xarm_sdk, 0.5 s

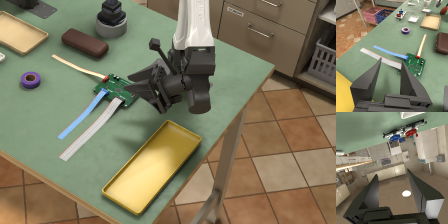R 353 -304 134, 95 10 -30, -8 99 8, 75. L 280 265 125, 44 -76 -48, -90 -38 -22, 52. Camera 1180 862 1148, -61 -32 -72, -53 84 8
right.set_servo_cartesian([352.5, -304.4, 133.9, 165.4, 72.2, 170.6])
right.set_gripper_position(850)
left.set_servo_cartesian([279.9, 265.2, 124.9, -155.6, -57.9, -88.0])
left.set_gripper_position(589)

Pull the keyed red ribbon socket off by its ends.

left.set_servo_cartesian([253.5, 221.5, 119.1, -137.3, -35.2, -130.0])
left.set_gripper_position(463)
